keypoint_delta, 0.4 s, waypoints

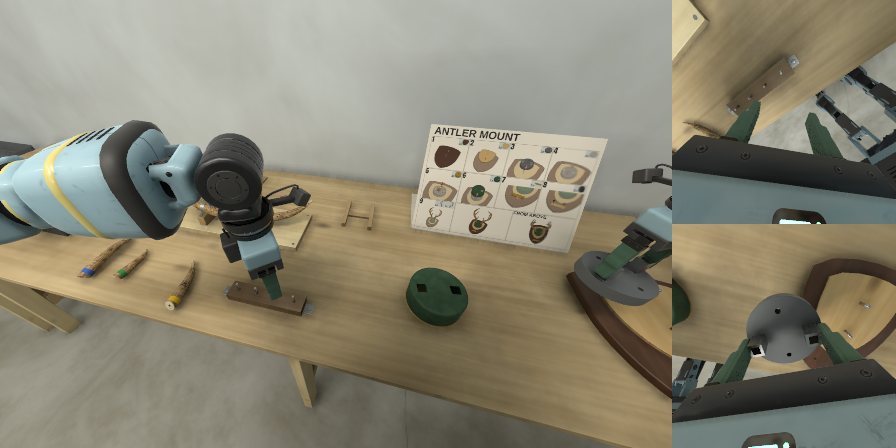R 520 342 270, -1 100 0, 98 1 22, 90. L -119 352 254, 2 100 1, 45 0 -90, 64. Base. Head 0 42. Camera 1366, 0 67 74, 100 0 0

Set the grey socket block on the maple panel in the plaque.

R599513475509500530492499470 L500500500
